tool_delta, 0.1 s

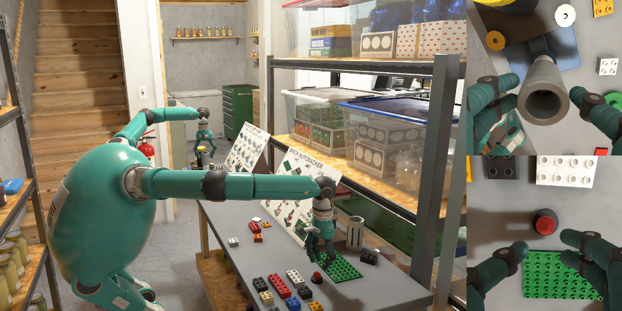R 242 614 962, 0 100 1, -38 -1 92, 30, tips 0 -24 146, 12 23 147, -12 23 146. L -172 540 1916, 0 100 0, 100 0 -7, 48, tips 0 33 145, 12 -32 147, -12 -32 147. Base. Camera 683, -1 27 96, 100 3 0

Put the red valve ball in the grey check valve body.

R500500500t500500500i500500500m500500500 L500500500500501446501t500500500i500500500m500500500 B500500500
